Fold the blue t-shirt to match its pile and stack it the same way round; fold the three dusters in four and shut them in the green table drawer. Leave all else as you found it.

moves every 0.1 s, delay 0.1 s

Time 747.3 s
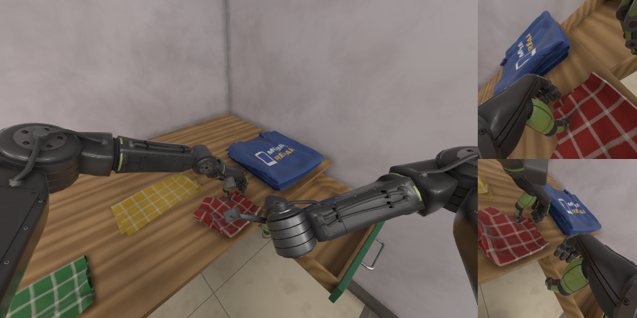C537 R520613325494599515519486597046t515516624i521577625m504577625r488578621l472580609e593550302 L500622363501600500424501435046t515484624i521423625m504422625r487422622l473420609e425543306 E500536

L492493492
L492495492
L494497494
hold
hold
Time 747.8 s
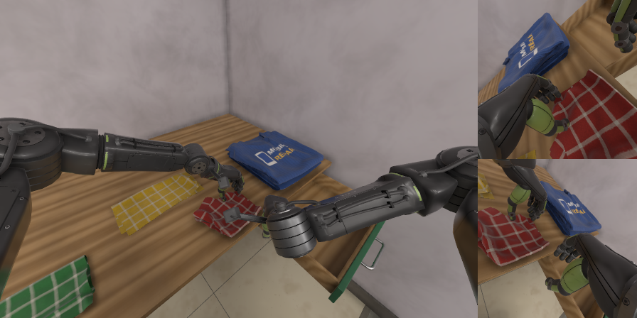C537 R520613325494599515519486597046t515516624i521577625m504577625r488578621l472580609e593550302 L497619360501600501424501435046t515484624i521423625m504422625r487422622l473420609e421540304 E500536

L500499499
hold
L501503501
L503510506499500501500
L504514507
L503512503
L501507500
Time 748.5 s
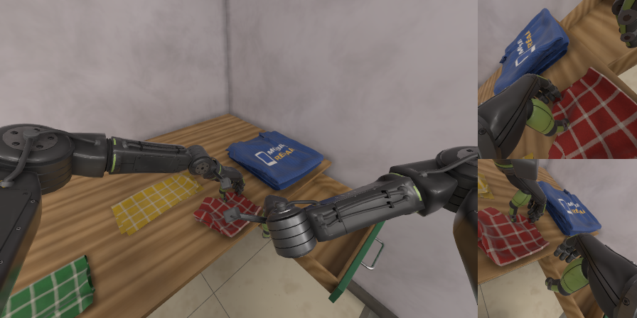C537 R520613325494599515519486597046t515516624i521577625m504577625r488578621l472580609e593550302 L497623362500600499424499435046t515484624i521423625m504422625r487422622l473420609e423543306 E500536

hold
hold
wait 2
L499502499
L499504499
hold
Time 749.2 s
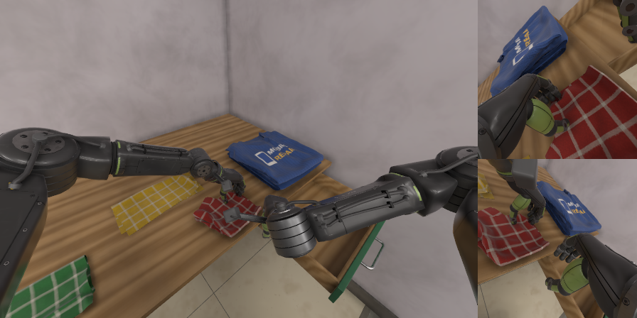C537 R520613326494599515519486597046t515516624i521577625m504577625r488578621l472580609e593550302 L498625362500600499424499435047t515484624i521423625m504422625r487422622l473420609e423544306 E500536

L499503499
Lt500499501
hold
L499502499
hold
Lt500499500
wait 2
Lt500494500i500505500m500505500r500505500l500505500
hold
Li500505500m500505500r500505500l500505500
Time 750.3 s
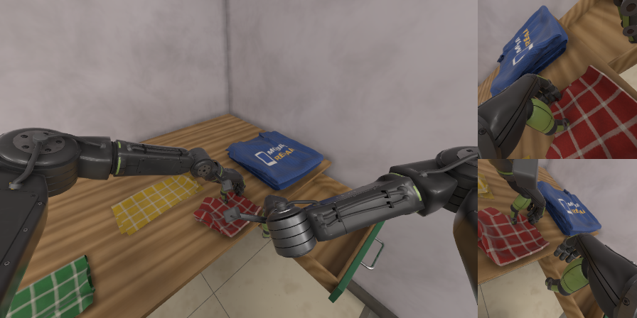C537 R520613326494599515519486597046t515516624i521577625m504577625r488578621l472580609e593550302 L498625362500600499424499434043t515483625i521426625m504425625r487425622l473423609e423545306 E500536

L500502499t500494499i500505500m500505500r500505500l500505500
Lt500493499i500505500m500505500r500505500l500505500
Li500505500m500505500r500505500l500505500
Lt500495500i500505500m500505500r500505500l500505500
Lt500495500i500505500m500505500r500505500l500505500
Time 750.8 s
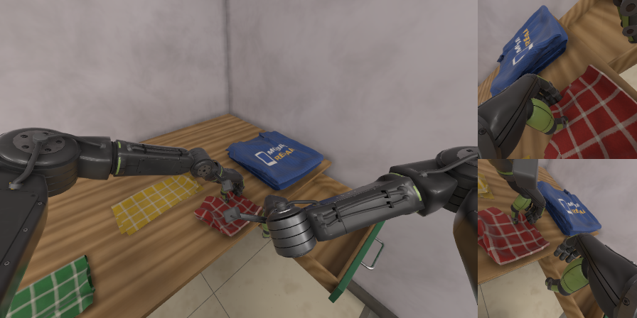C537 R520613326494599515519486597046t515516624i521577625m504577625r488578621l472580609e593550302 L498625362500600499424499434031t514479624i521433625m504433626r487433622l473431609e423544306 E500536

Lt501495500i500505500m500506500r500505500l500505500
Lt501494500i500505500m500506500r500505500l500505500
Lt501493500i500505500m500506500r500505500l500505500
Lt501493500i500505500m500506500r500505500l500505500
Lt501492500i500505500m500506500r500505500l500505500
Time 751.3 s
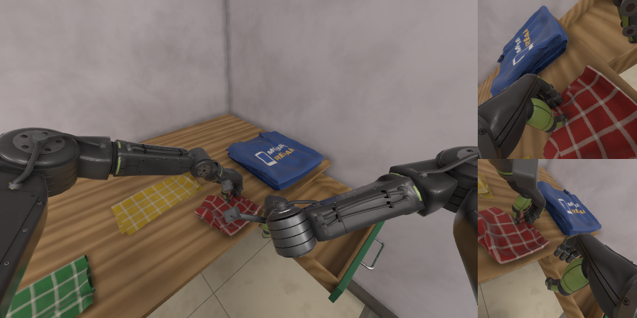C537 R520613326494599515519486597046t515516624i521577625m504577625r488578621l472580609e593550302 L498625362500600499424499435018t514474625i521441626m504442626r487441622l472439609e423544306 E500536

Lt501492500i500506500m500506500r500505500l500505500
Lt501492499i500506499m500506499r500505500l500505500
Lt501496499i500506499m500506499r500505500l500505500
Li500505499m500506499r500505500l500505500
Li500504499m500504500r500505500l500505500
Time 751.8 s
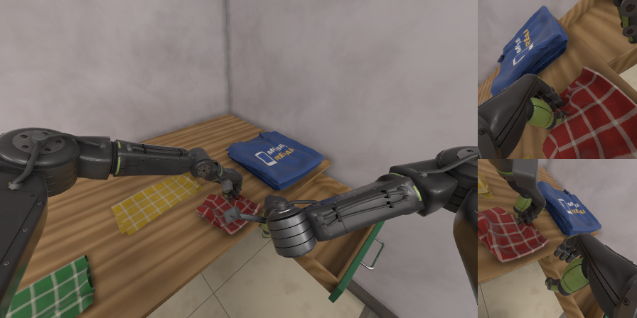C537 R520613326494599515519486597046t515516624i521577625m504577625r488578621l472580609e593550302 L498625362500600499424499435005t515469625i521449625m504450625r487448622l472447609e423544306 E500536

L499502499t500495499i500501500m500501500
Lt502480494i499508497m501504498
Lt504465486i498516493m501508495
Lt506457477i498522488m501511493
Li497523488m501512493
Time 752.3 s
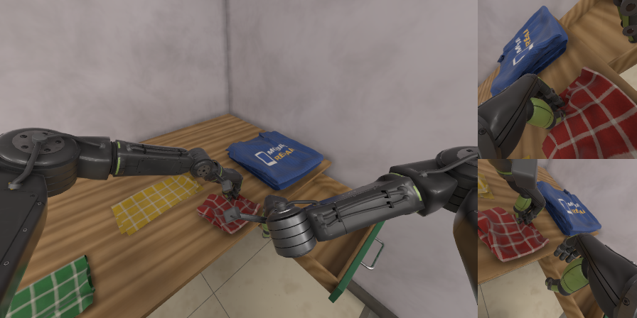C537 R520613326494599515519486597046t515516624i521577625m504577625r488578621l472580609e593550302 L498625362500600499424499435000t514466624i521450626m504452626r487453622l472451609e423545306 E500536

L500502499t506459478
hold
Li497524488m500513493
Lt506459478m500514493
L500503499
Li497525487
hold
hold
hold
L499502499
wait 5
L499500498501501499500
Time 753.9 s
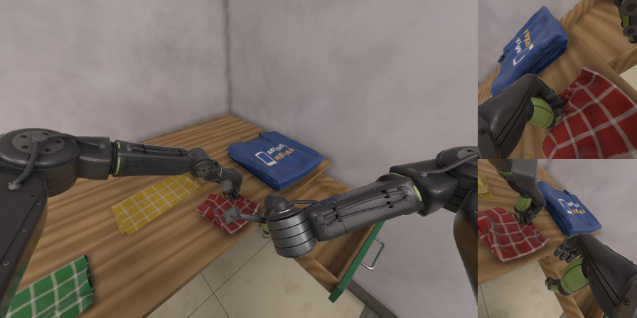C537 R520613326494599515519486597046t515516624i521577625m504577625r488578621l472580609e593550302 L498625363500600499424500435000t514464624i521449626m505451626r487453622l472451609e423545306 E500536

L498497498501502498500
L497493498501504497500
L496489497501505496500t506458477m501514492
L496487495500506497500
L495487495500506497500
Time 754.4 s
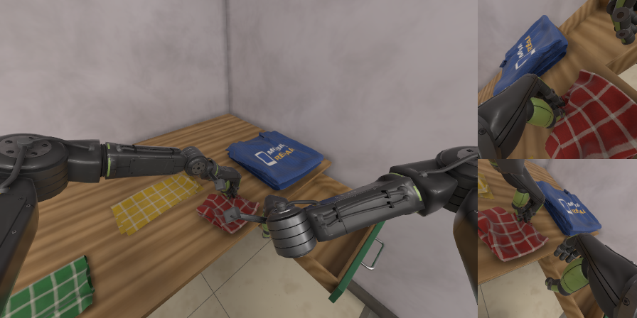C537 R520613325494599515519486597046t515516624i521577625m504577625r488578621l472580609e593550302 L497622362505600501421504439000t514464624i521449626m504451626r487453622l472451609e419546305 E500536

L494487495500506498500
L494488495499506498500
L495491495499505498500
L495494496500504499500
L498496497
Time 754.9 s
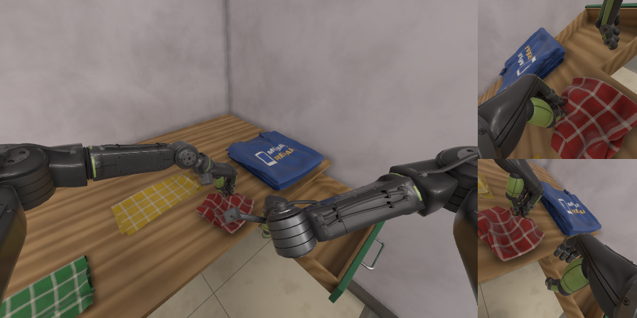C537 R520613325494599515519486597046t515516624i521577625m504577625r488578621l472580609e593550302 L494617359508600499415507448000t514464624i521449626m503451626r487453622l472451609e412549302 E500536

hold
hold
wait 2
R499500501 L500500500499502499500
R498500502499501500500 L500502502499505498500
R497500505499503499500 L500505504499509497500
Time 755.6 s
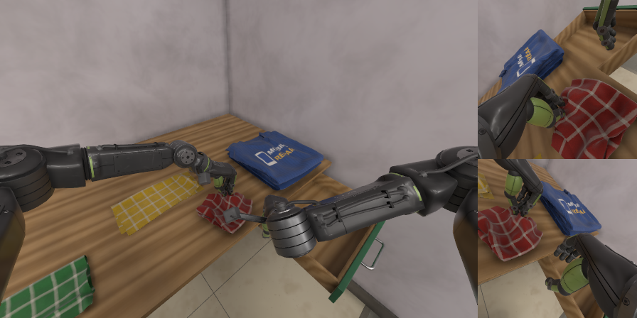C537 R520613326494599515519486597046t515516624i521577625m504577625r488578621l472580609e593550302 L494616359509600499414507450000t514464624i521449626m503451626r487453622l472451609e411550302 E500536

R495500507499504499500 L501506504498512496500i497526487
R495500509498504500500 L501507505497513495500
R495500509498504500500 L502506505498512495500
R494500510498505500500 L503505504498511496500
R493500511497506500500 L502505504498510497500
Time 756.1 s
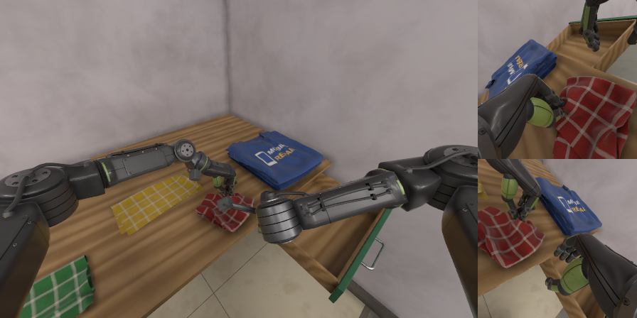C537 R518613330495599512525489596046t515516624i521577625m504577625r488578621l472580609e589550304 L495620362516598492406512468000t514464624i521449626m503452626r487453622l472451609e415563304 E500536

R493500512497506500500 L502505505498509498500
R493501513496507500500 L502505506498508498500
R492501515496507500500 L502504505497508498500
R492501515496506500500 L502504504497508498500
R493501512497505500500 L502503503498506499500
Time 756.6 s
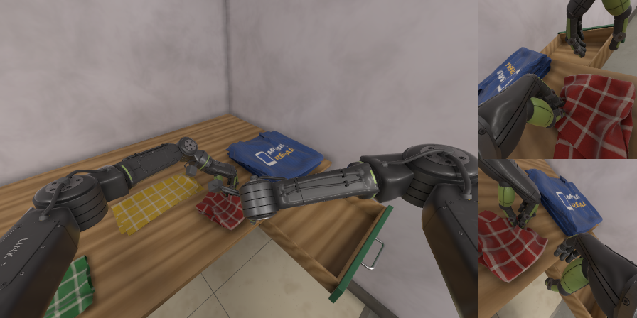C537 R514614337497600506537495593046t515516624i521577625m504577625r488578621l472580609e582552307 L496623365519597485403516483000t514464624i521449626m503452626r487453622l472451609e425569307 E500536

R494500509498504500500 L502502502499504499500
L501501500500503500500t506458477
Lm502513492
L500500499
hold
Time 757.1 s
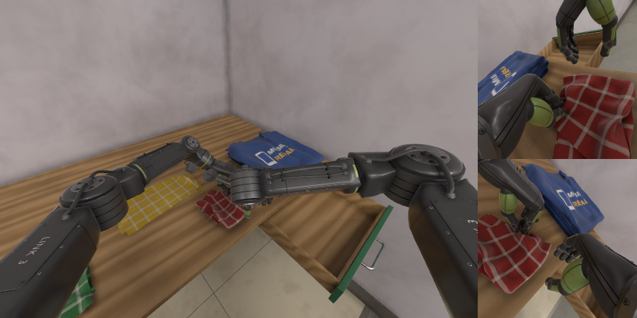C537 R511615341497600503542499591046t515516624i521577625m504577625r488578621l472580609e578552308 L497624366519596481402518490000t515464624i521449626m503452626r487453622l472451609e433571308 E500536

hold
R501499500501497500500
R501498501502493499500
R502497502502489499500
R502496502502485499500e514492495
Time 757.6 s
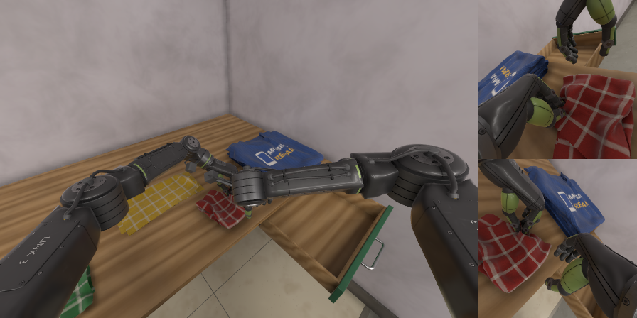C537 R512615341498600504538497593046t515516624i521577625m504577625r488578621l472580609e579552308 L497624366519596481402517490000t515464624i521449626m504452626r487453622l472451609e433571308 E500536

R502496502503484499500
R502497502503484499500
R502498503503484499500
R501498503503484499500
R501498503502484499500
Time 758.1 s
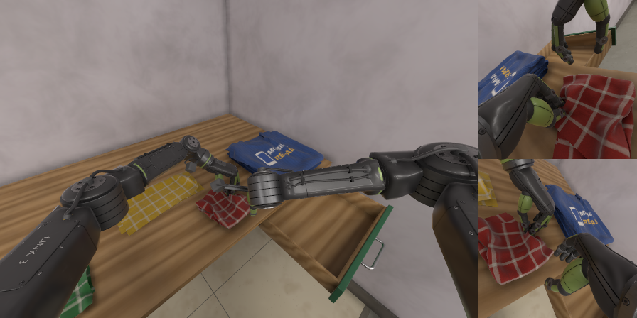C537 R513614343498600508510492599046t515516624i521577625m504577625r488578621l472580609e587550305 L497623366519596481402517490000t515464624i521449626m504452626r487453622l472451609e433571308 E500536

R501498503502484499500
R501499503503484499500
R501499503503484499500e513497493
R501499504502485500500
R501499504501485501500
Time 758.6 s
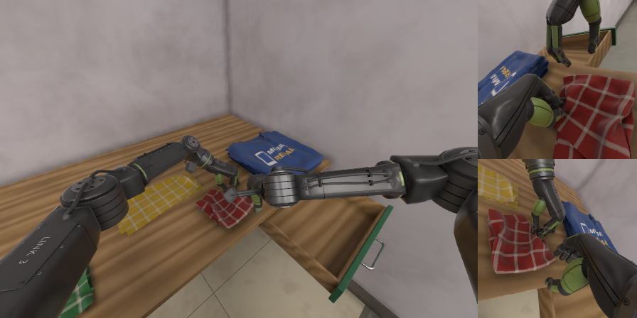C537 R513613345497599512480488597046t515516624i521577625m504577625r488578621l472580609e594549301 L497623366519596481402517490000t515464624i521449626m504452626r487453622l472451609e433571308 E500536

R500501504501484501500
R500501505501484500500
R500502505501484500500
R499502505501484501500
R499503506501484501500e502495498
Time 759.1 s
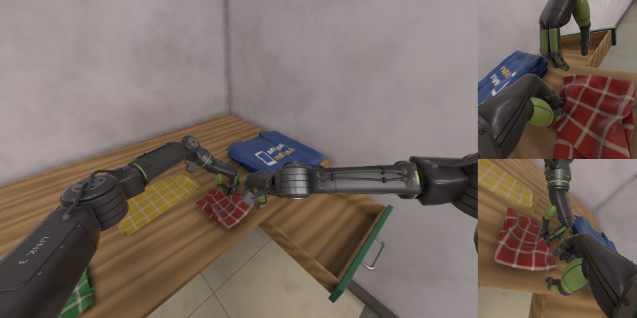C537 R513614348493599512452486587046t515516624i521577625m504577625r488578621l472580609e600550298 L497623366519596481402517490000t515464624i521449626m504452626r487453622l472451609e433571308 E500536

R499503506501484500500
R498503506501484500500
R498504505500484501500
R498502505501487501500
R499501503501491500500
